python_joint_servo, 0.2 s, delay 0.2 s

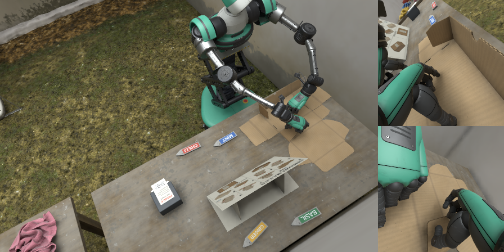R joints 80 4 -60 31 81 -52 -40, 712 -8 808, 6 6 -100, 60 79 9, 25, tips 16 19 106, 17 75 107, 7 43 74, -10 41 66, -21 39 59. L joints 79 28 -76 64 102 -62 -58, 597 58 794, 2 -1 -100, -10 100 -1, 68, tips 15 11 122, 16 -101 125, 6 -44 74, -10 -40 67, -21 -39 60. Torso joints 199. Base. Camera 1143 -727 2049, -52 15 -84, 46 88 -13
right.servo_j([1.402, 0.070, -1.044, 0.543, 1.409, -0.901, -0.693])
right.gripper.move(0.025)
right.move_thumb(0.016, 0.019, 0.106)
right.move_index(0.017, 0.075, 0.107)
right.move_middle(0.007, 0.043, 0.074)
right.move_ring(-0.010, 0.041, 0.066)
right.move_little(-0.021, 0.039, 0.059)
left.servo_j([1.385, 0.480, -1.330, 1.122, 1.789, -1.078, -1.020])
left.gripper.move(0.068)
left.move_thumb(0.015, 0.011, 0.122)
left.move_index(0.016, -0.101, 0.125)
left.move_middle(0.006, -0.044, 0.074)
left.move_ring(-0.010, -0.040, 0.067)
left.move_little(-0.021, -0.039, 0.060)
torso.move(0.199)
base.move(0.000, 0.000, 0.000)

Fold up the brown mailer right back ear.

right.servo_j([1.394, 0.032, -1.030, 0.480, 1.408, -0.878, -0.721])
right.move_thumb(0.016, 0.019, 0.107)
right.move_middle(0.007, 0.043, 0.073)
right.move_ring(-0.010, 0.041, 0.065)
left.servo_j([1.374, 0.448, -1.351, 1.072, 1.775, -1.086, -1.041])
left.gripper.move(0.054)
left.move_thumb(0.012, 0.007, 0.123)
left.move_index(0.019, -0.092, 0.127)
torso.move(0.198)
